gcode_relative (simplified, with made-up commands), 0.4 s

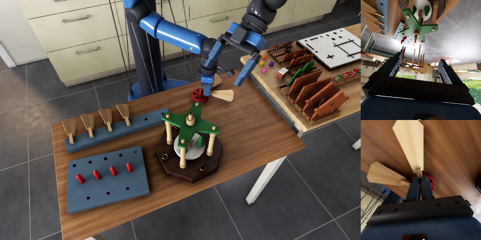R 435 -140 765, 1 3 -100, 52 -85 -2, 11. L 591 -310 1076, -6 -69 -72, 100 -9 0, 94. Base. Camera 836 -761 1512, -41 45 -79, 75 66 -1

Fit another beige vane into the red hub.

T1 G91 G1 X-0.7 Y-0.2 Z2.8 A0.0 B0.0 C0.0 S20.5
